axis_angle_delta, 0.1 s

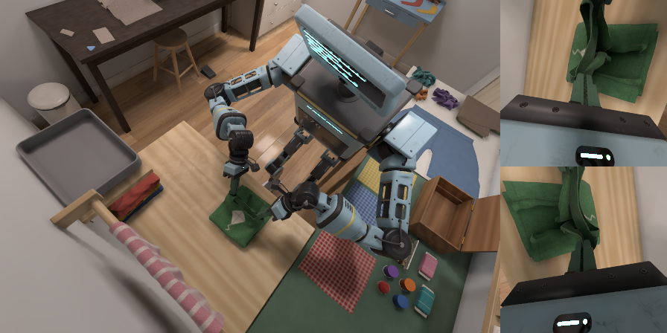R 547 -68 886, 47 41 -78, 84 5 53, 2. L 539 71 885, 52 -35 -78, -85 -8 -53, 3. Base. Camera 817 129 1709, -42 -24 -87, -70 70 14

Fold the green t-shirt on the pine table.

right position: 0.0 0.0 0.0; gripper: 0.0
left position: 0.0 0.0 0.0; gripper: 0.1
base: 0.0 0.0 0.0
